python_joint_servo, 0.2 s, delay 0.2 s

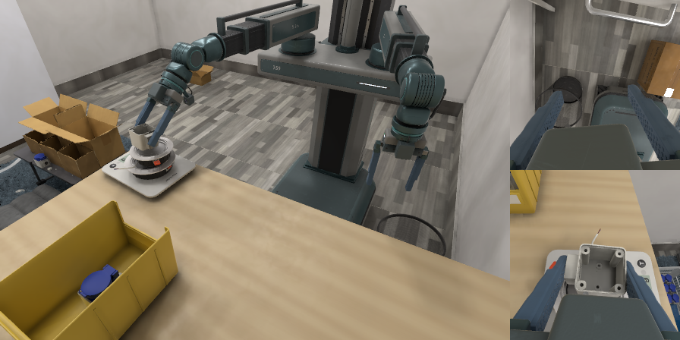R joints 9 74 68 0 -41 -1, 764 -278 863, 74 -11 -66, -14 -99 1, 64. L joints 15 29 73 0 -90 0, 537 300 782, 0 0 -100, 26 -97 0, 80. Torso joints 531. Camera 1187 304 1262, -68 -40 -61, -50 86 -1
right.servo_j([0.150, 0.074, 0.068, 0.004, -0.720, -0.014])
right.gripper.move(0.064)
left.servo_j([0.263, 0.029, 0.073, 0.003, -1.567, -0.001])
left.gripper.move(0.080)
torso.move(0.531)

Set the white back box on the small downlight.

right.servo_j([0.154, 0.081, 0.076, 0.005, -0.798, -0.012])
right.gripper.move(0.058)
